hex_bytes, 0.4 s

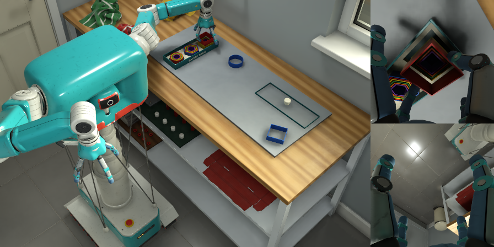R -286 1071 789, 0 100 0, 74 0 67, 126, tips 0 -73 123, 72 0 123, 0 72 123, -72 0 123. L 84 1386 1839, 2 100 -2, 77 0 64, 62, tips 0 37 123, 83 0 118, 0 -38 123, -82 0 118. Base. Camera 1459, -1 75 67, 100 2 0

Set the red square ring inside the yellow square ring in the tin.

80080080080080080000080080080080080080080080080080080080080A8048B580080080087580084180D8008008008007A780F800800800800800800
